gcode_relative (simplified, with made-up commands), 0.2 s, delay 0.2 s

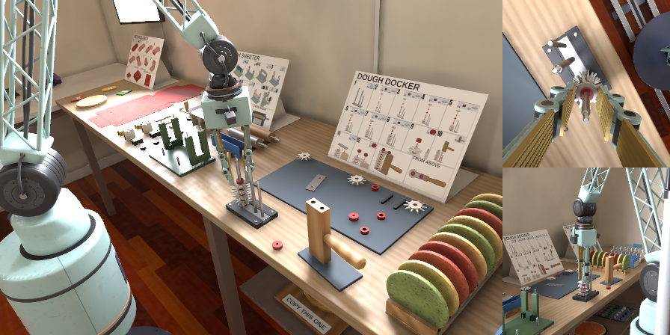R 489 -233 118, 0 -1 -100, -78 62 -1, 34. Camera -23 -1017 672, 50 71 -50, 76 -63 -13

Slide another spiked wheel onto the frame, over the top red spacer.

G91 G1 X-0.2 Y0.1 Z10.9
